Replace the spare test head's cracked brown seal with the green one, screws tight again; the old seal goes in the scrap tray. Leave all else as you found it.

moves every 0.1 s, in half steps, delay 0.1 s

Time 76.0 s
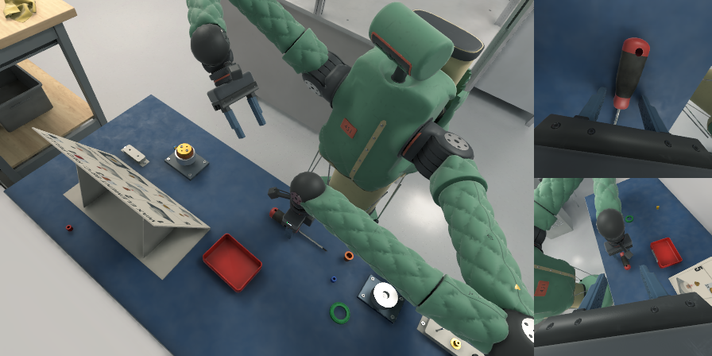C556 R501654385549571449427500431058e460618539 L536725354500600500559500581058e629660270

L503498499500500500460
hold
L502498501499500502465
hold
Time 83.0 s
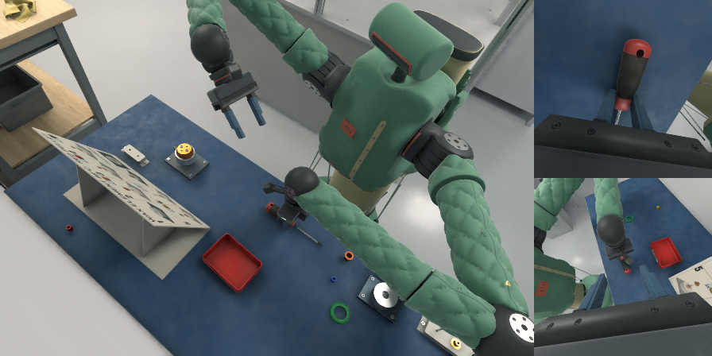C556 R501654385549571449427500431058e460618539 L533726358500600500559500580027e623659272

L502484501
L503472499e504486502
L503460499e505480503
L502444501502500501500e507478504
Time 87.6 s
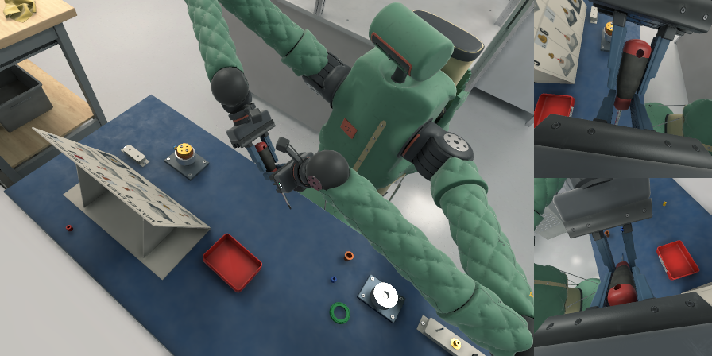C556 R513671372549571449428500431033e455615521 L514677371454575548572500569027e635664269

hold
hold
R504498502
hold
L504492497
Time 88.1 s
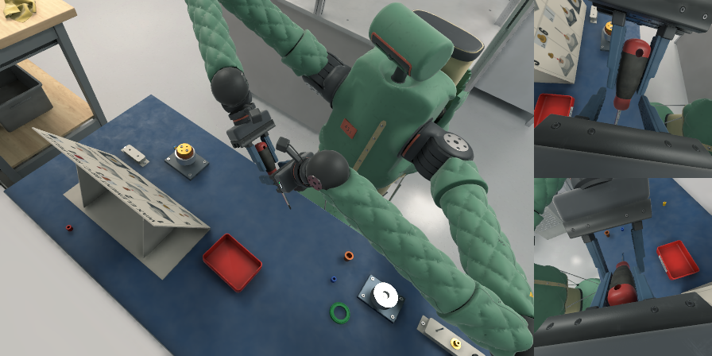C556 R513672372549571449428500431033e455615521 L514677371454575548572500569058e636664269

L509484491
L519472483
L530456475
R496496503501500503500 L534446471
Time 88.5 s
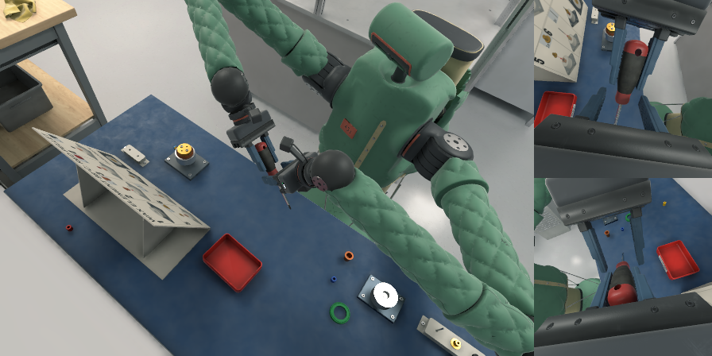C556 R513672372549571449428500431033e455615521 L516673368454575548572500569058e638663269

R485494510504502505500 L534444466e537494500
R465492522511502509500 L530452471500502500500e532494500
R442490534517502511500 L522464480
R420486545521504516500 L513478489
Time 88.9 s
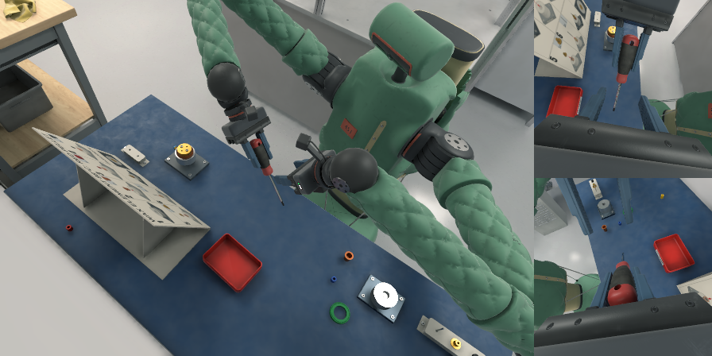C556 R507671375545576453427501432033e457614523 L523662361454575549573500569058e646661269

R405486557527506522500e520484522
R393482562530506524500e522482519
R393480562530506524500e521478512
R390480563531508526500e521476507
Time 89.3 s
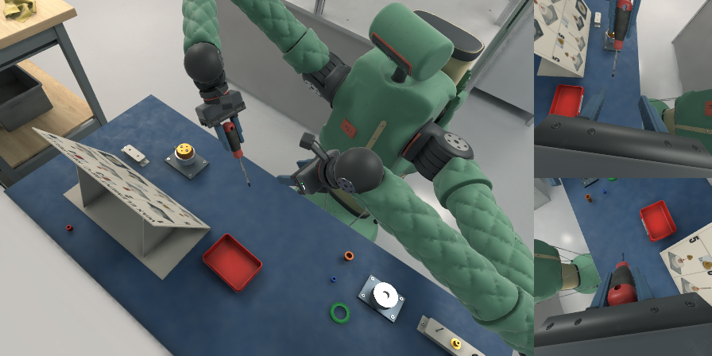C556 R487668386532589467424503435033e461611530 L524661360455575549573500568058e648661269

R392480564530508528500e520474502
R395480563529506525500e518476496
R392480564529506525500e516476493
R406488555526506523500e511480488
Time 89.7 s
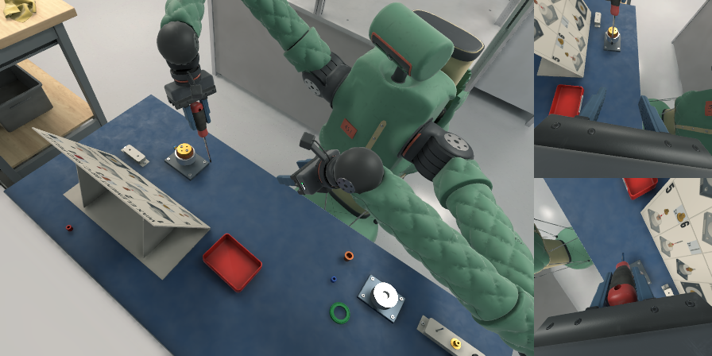C556 R463665400514598486420502440033e466607534 L524661360455575549573500568058e648661269

R423498544521506521500e506484485
R446510532515504515500
R469518519509502509500
R487518511506502506500
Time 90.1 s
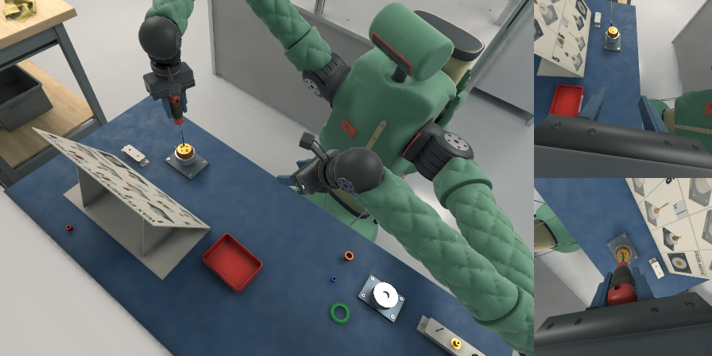C556 R448666408502600498418500443033e468605534 L524661360455575549573500568058e648661269

R497514505
R502508501
hold
hold
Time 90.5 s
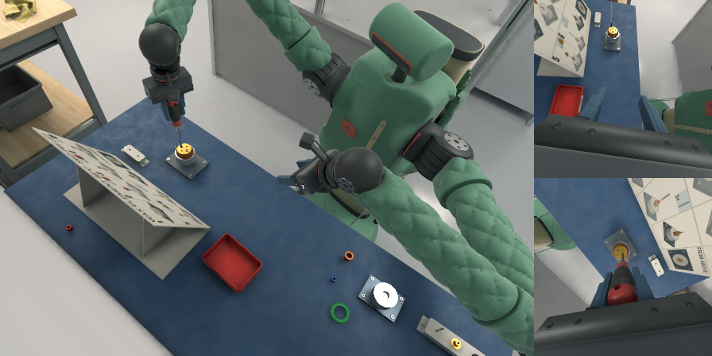C556 R447669409500600500418500443033e468605534 L524661360455575549573500568058e648661269

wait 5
R509498500500510500500
R516500500500520500500
R521500500500524500500
R520502502500524500500
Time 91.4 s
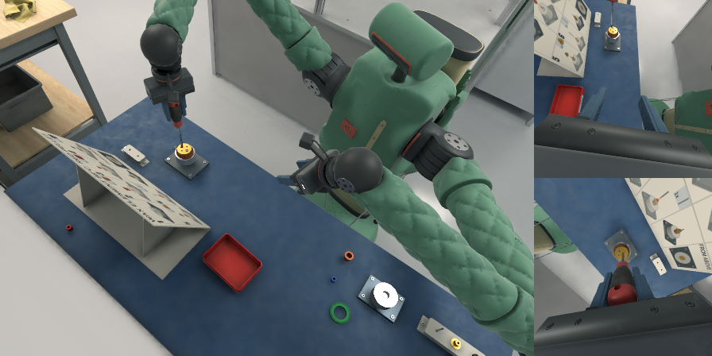C556 R448670409500600500414500449033e469603534 L524661360455575549573500568058e648661269

R515502502500524500500
R509502500500524500500
R504502500500516500500e495500488
R502502501
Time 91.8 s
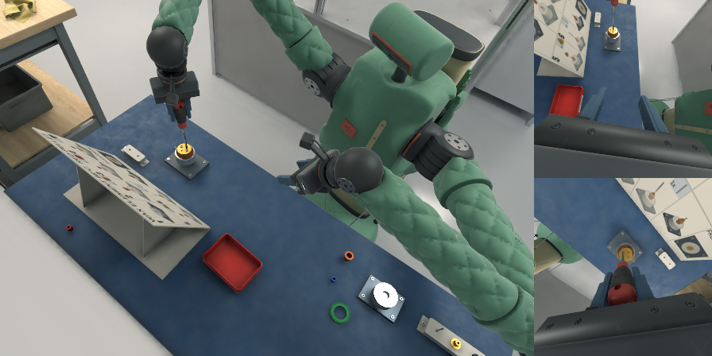C556 R451671409500600500406500465033e471600533 L524661360455575549573500568058e648661269

R502504501
R502504501
R504504502
R504504502500494500500
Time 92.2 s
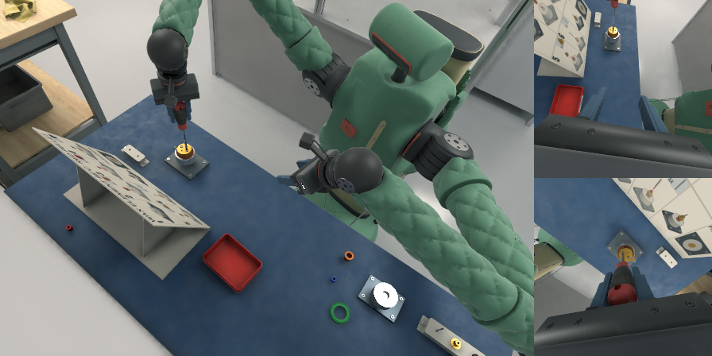C556 R451672409500600500405500468033e471601533 L524661360455575549573500568058e648661269

R502504501500462500500
R502504501500428500500
R500504500501412498500
R500504500499408497500e460546494
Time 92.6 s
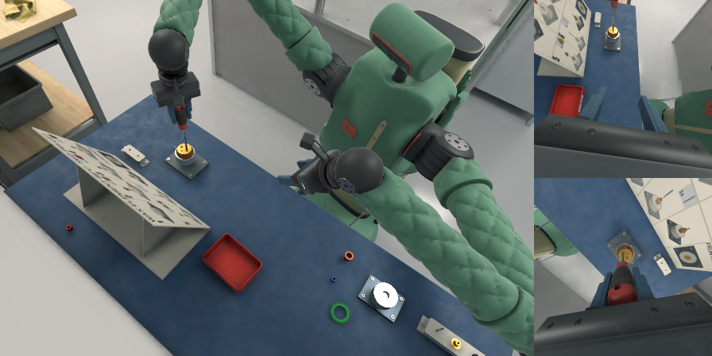C556 R451672409499600500417500444033e468604534 L524661360455575549573500568058e648661269

R502502501498408499500
R502502501498406499500
R502502501500408500500e471536491
R503502499500408500500
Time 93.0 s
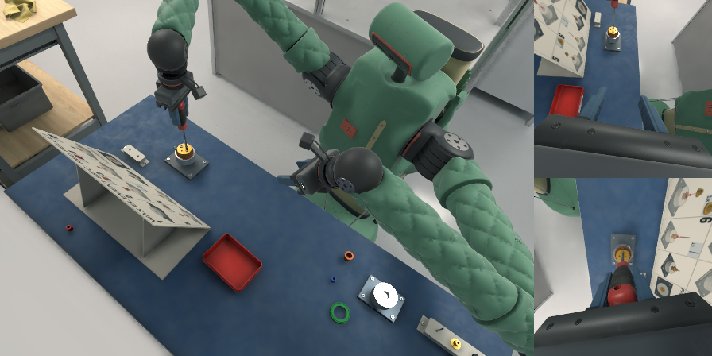C556 R451672409500600500471500404033e462612535 L524661360455575549573500568058e648661269

R503502499500410500500
R504502500498406499500e473534492
R504502502498402499500
R502502501498400499500e475534491
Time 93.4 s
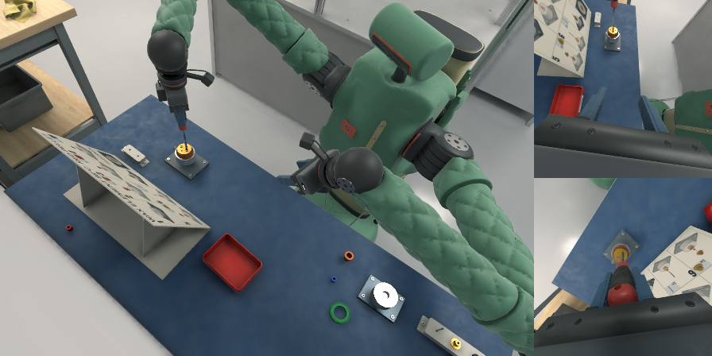C556 R451672409500600501537501407033e458619535 L524661360455575549573500568058e648661269

R503502499500402500500
R503502499500402500500e478532490
R504502502500398500500
R504502502498398499500
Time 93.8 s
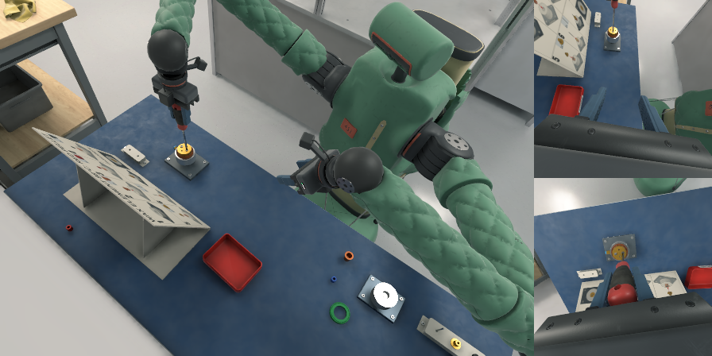C556 R451672409500600501590501456033e454625535 L524661360455575549573500568058e648661269

R504502502498400499500e481528489
R502502501500398500500
R502502501500398500500e483526486
R503502499500398500500
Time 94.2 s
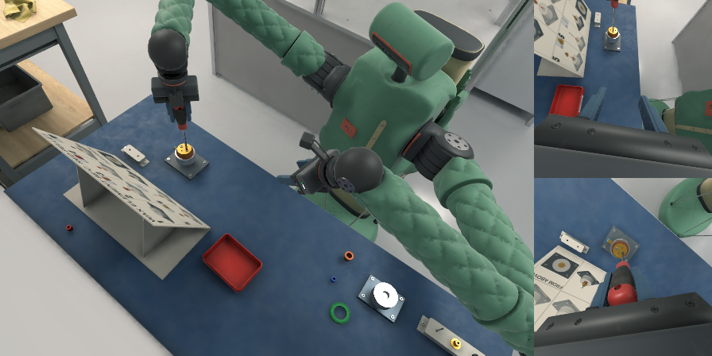C556 R451672409500600500596500528033e451630535 L524661360455575549573500568058e648661269

R503502499500398500500e484524487
R504502500500400500500
R504502502500398500500
R502502501500400500500e497500494
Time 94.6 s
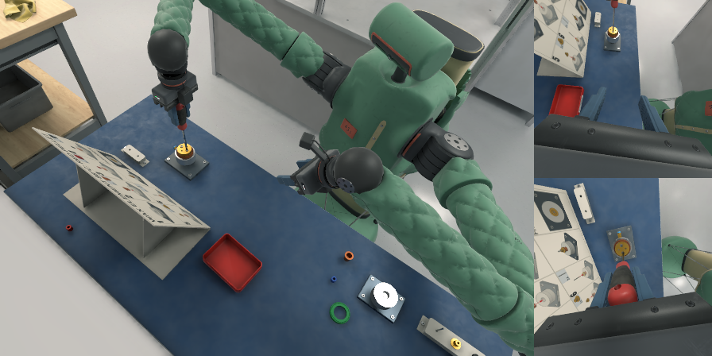C556 R451672409500600500551500586033e449634534 L524661360455575549573500568058e648661269

R502502501500398500500
R503502499500400500500
R503502499500400500500e494506490
R502502501500402500500e498498495
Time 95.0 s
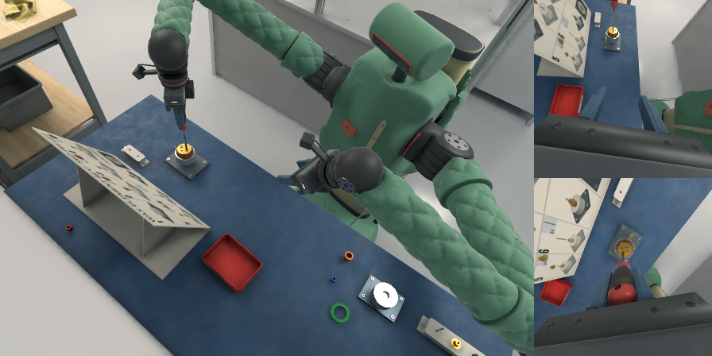C556 R451672409500600500480500598033e449635534 L524661360455575549573500568058e648661269

R504502502498418499500
R504502502500438500500
R503502499500466500500
hold
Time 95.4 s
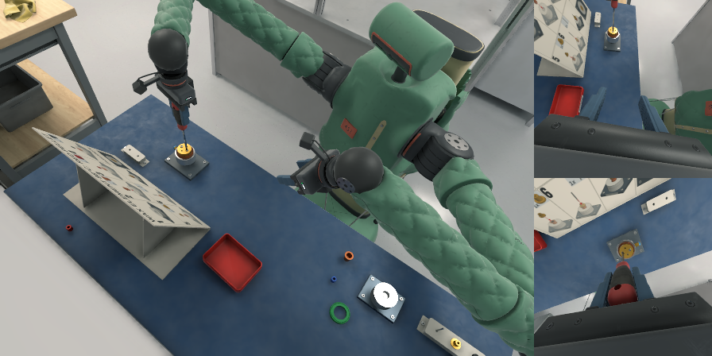C556 R451672409500600500428500569033e449635534 L524661360455575549573500568058e648661269

hold
hold
R504496502
R504490502498506499500
R504488502500544500500
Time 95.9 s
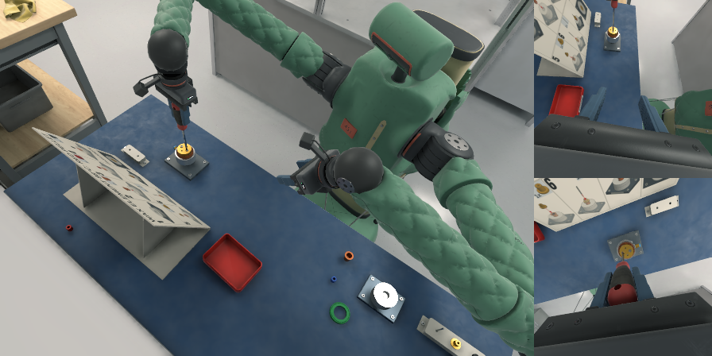C556 R451672409500600500425500566033e449635534 L524661360455575549573500568058e648661269

R504490500500586500500e505482491
R503494499500608500500e507480492
R503496499500608500500
R503496499500610500500e509474491
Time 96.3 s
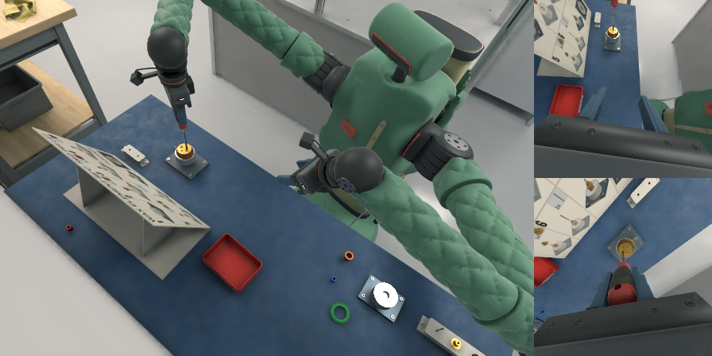C556 R451671409500600500468500595033e450632534 L524661360455575549573500568058e648661269

R503496499502610501500
R503496499502610501500e509474491
R503494499500610500500
R502496501500610500500
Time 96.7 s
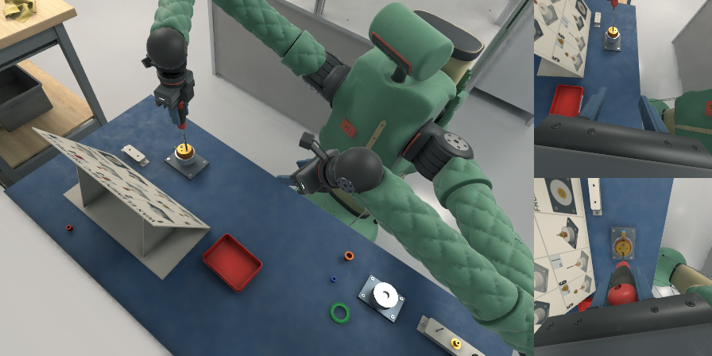C556 R451671409500600500547500588033e453626535 L524661360455575549573500568058e648661269

R502496501500608500500e512472491
R504496502500610500500
R502498501500610500500
R503496499500612500500e517466486
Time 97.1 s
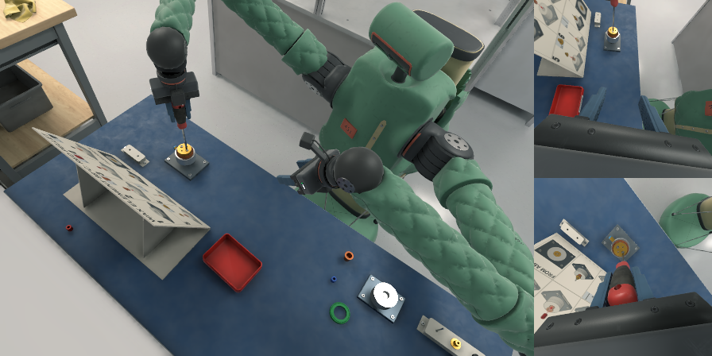C556 R451671409500600500596500526033e457620535 L524661360455575549573500568058e648661269

R503496499502612501500
R502496501500610500500
R504494502500608500500e521462487
R504496502500610500500
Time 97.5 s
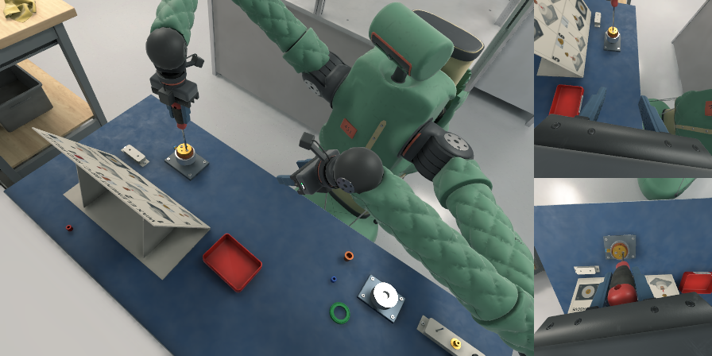C556 R451671409500600500585500447033e462612535 L524661360455575549573500568058e648661269

R502496501500610500500
R502496501499610502500e532454479
R504496500501610503500
R504496500500612500500
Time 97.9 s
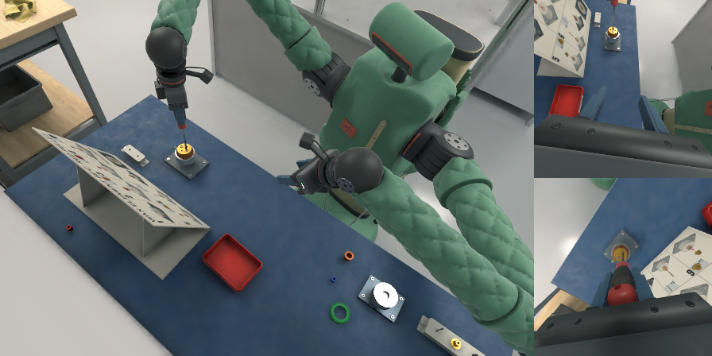C556 R450671409500600500520500402033e469603534 L524661360455575549573500568058e648661269

R504494500500612500500
R502496501500610500500
R502496501500602500500e540448465
R502496501500566500500
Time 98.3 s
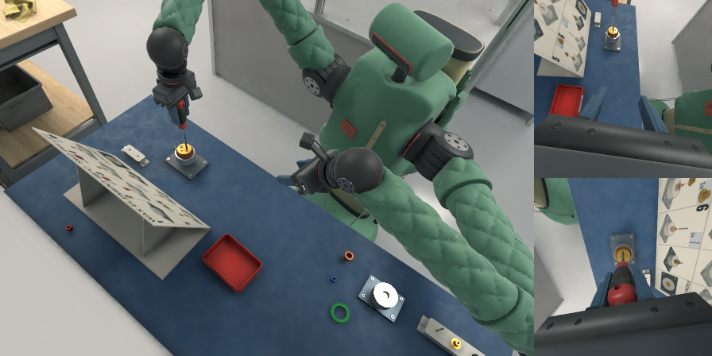C556 R451671409500600500442500418033e480591530 L524661360455575549573500568058e648661269

R502496501499522502500
R501498503
R501498503500500500500
hold
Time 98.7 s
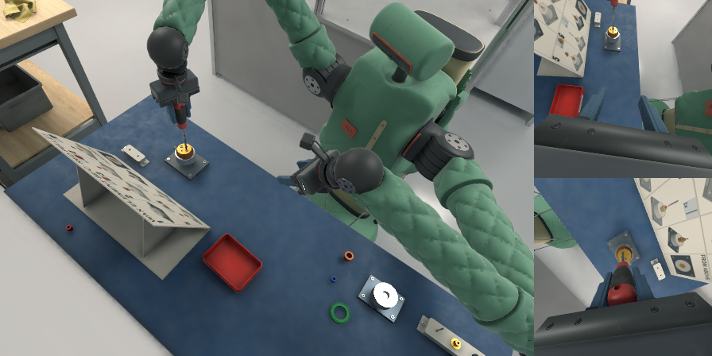C556 R451671409500600500421500439033e484586528 L524661360455575549573500568058e648661269

R504500502e482512490
R504504502e475520495
R501506503e471524495
R501504503500494500500e462532498
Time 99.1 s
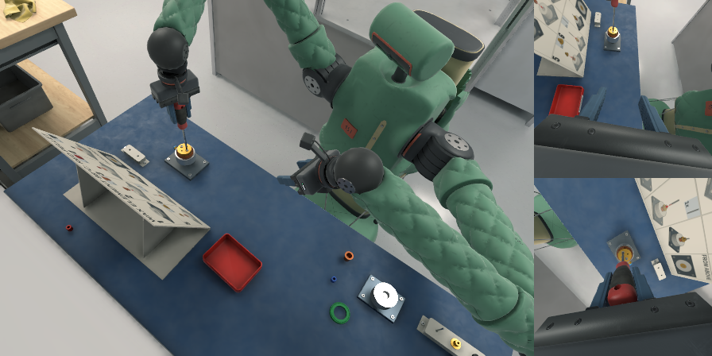C556 R451672409500600500421500439033e482588529 L524661360455575549573500568058e648661269

R502502501500468500500e439562507
R502502501500436500500
R501502503500410500500e443562503
R502502501500398500500
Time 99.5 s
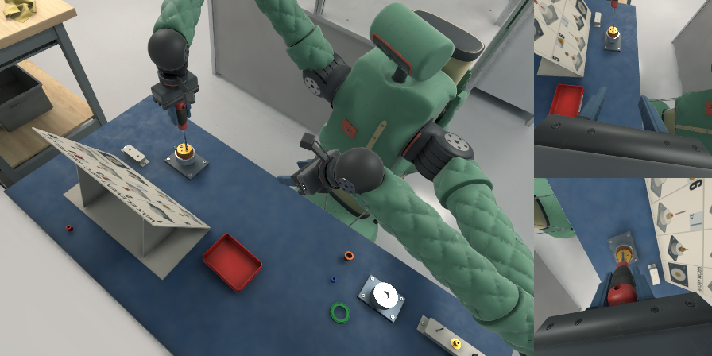C556 R451672409500600500438500422033e473598533 L524661360455575549573500568058e648661269

R502502501500392500500
R502502501500390500500
R504502502500396500500e463546493
R504502502500398500500
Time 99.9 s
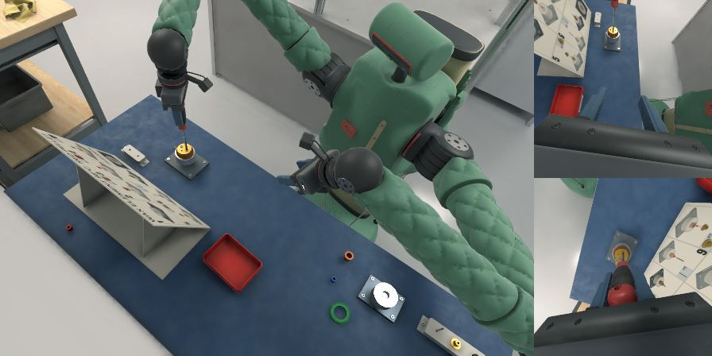C556 R451672409500600500510500400033e465608535 L524661360455575549573500568058e648661269

R503502499501396498500e475526486
R503502499501394498500
R504502500503392499500
R504502502500392500500
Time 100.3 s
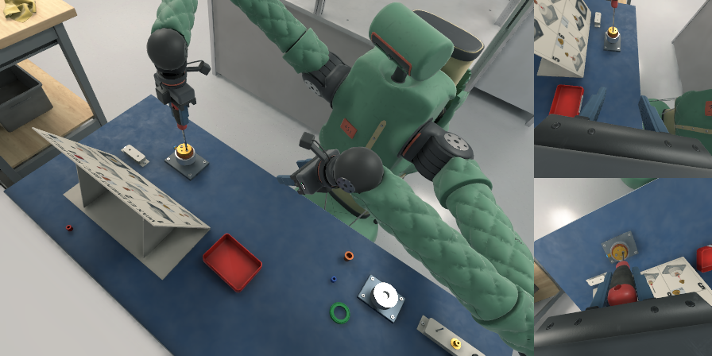C556 R451672409500600499576500435033e460615536 L524661360455575549573500568058e648661269

R504502502500390500500e472536489
R504502502500390500500
R504502502502390501500e476532485
R504502502502392501500
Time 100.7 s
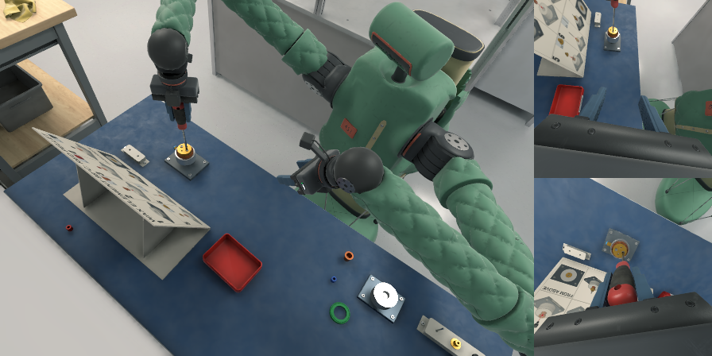C556 R451672409500600499600500509033e456622536 L524661360455575549573500568058e648661269

R502502501502390501500
R503502499502390501500e479526484
R502502501502390501500
R502502501500390500500e480528487
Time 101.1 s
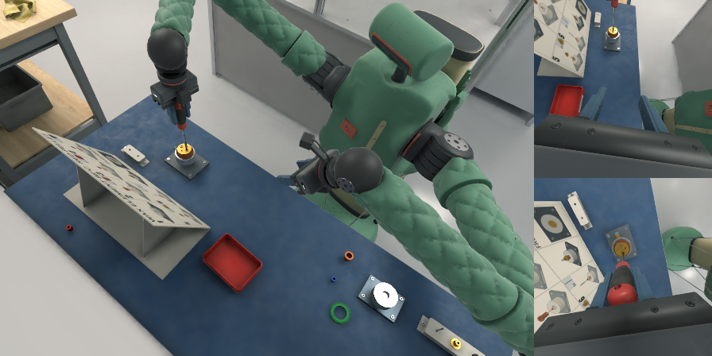C556 R451672409500600500563500578033e453628535 L524661360455575549573500568058e648661269

R504502502500390500500
R504502500502392501500e482524483
R504502500502390501500
R503502499501392498500
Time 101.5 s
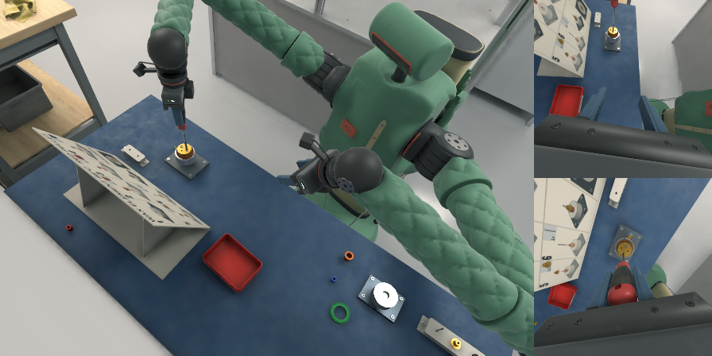C556 R451672409500600499487501599033e450633535 L524661360455575549573500568058e648661269

R504502502501410498500e495502488
R504502502500432500500e502490492
R504502502502460501500
R504502500502484501500
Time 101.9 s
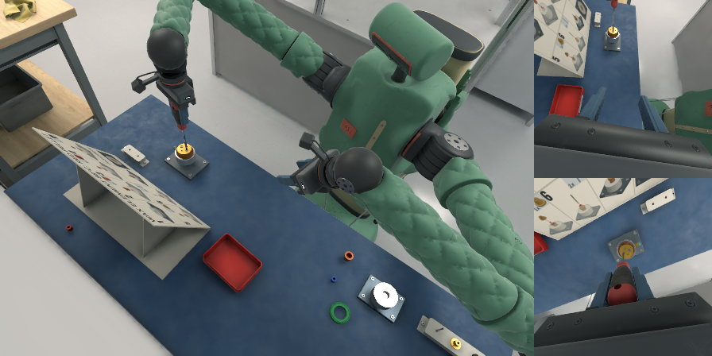C556 R451672409500600499429501571033e449634535 L524661360455575549573500568058e648661269

hold
R502502501
hold
R502496501
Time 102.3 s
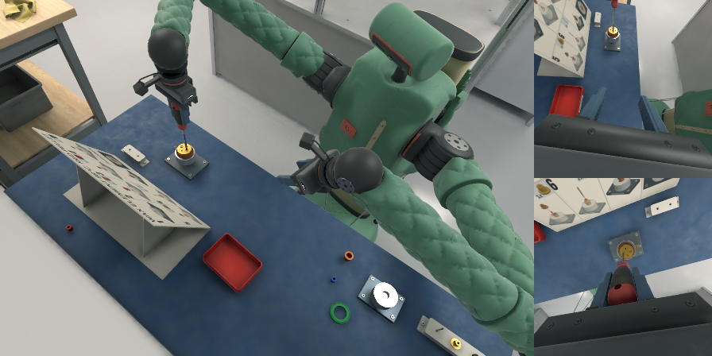C556 R451672409500600499424500566033e449634535 L524661360455575549573500568058e648661269

R503490499502504501500
R503488499502536501500
R503490499502580501500e505480491
R504494500500604500500e507480492
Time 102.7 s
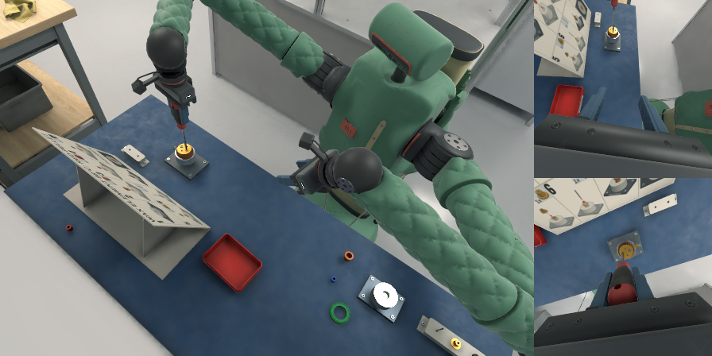C556 R450671409500600500432500573033e450633534 L523661360455575549573500568058e648661269

R504498502500608500500
R502496501500608500500
R502494501500610500500e509474491
R504496502500612500500
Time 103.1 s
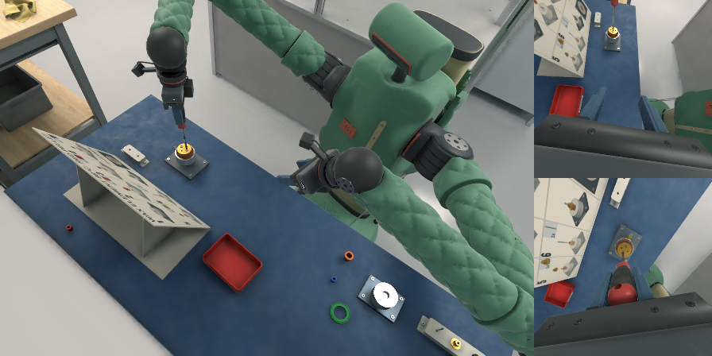C556 R450671409500600500504500600033e453627535 L524661360455575549573500568058e648661269

R504496502500610500500
R504496500500610500500e514470487
R504496500502608501500
R502496501500610500500
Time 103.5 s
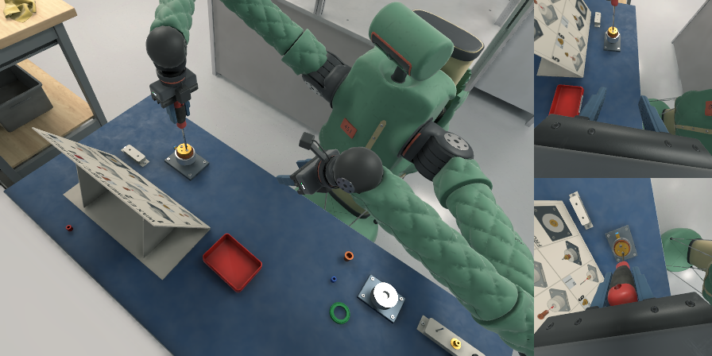C556 R451671409500600500576500565033e456622536 L524661360455575549573500568058e648661269

R503496499500612500500e517466489
R504496500500610500500
R504496500500610500500
R504496500500610500500e522460485
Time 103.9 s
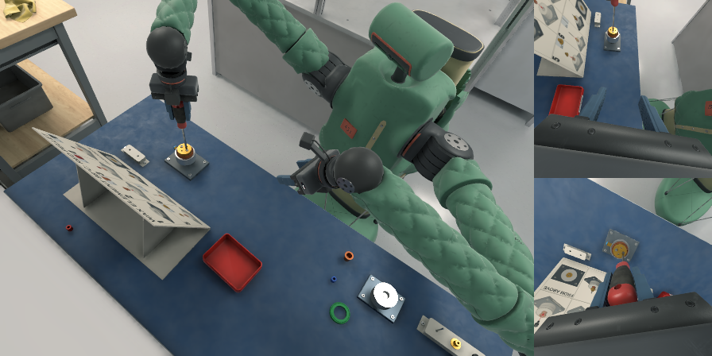C556 R451671409500600500599500489033e461614535 L524661360455575549573500568058e648661269

R504496502500608500500
R502496501500610500500
R504496500500612500500
R504496500500610500500e532450474
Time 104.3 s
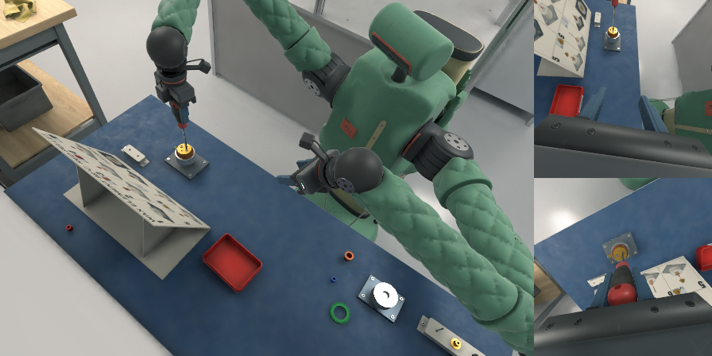C556 R451671409500600500560500420033e468605535 L524661360455575549573500568058e648661269

R503496499502610501500
R503496499502610501500
R503496499499610502500
R503496499499610502500
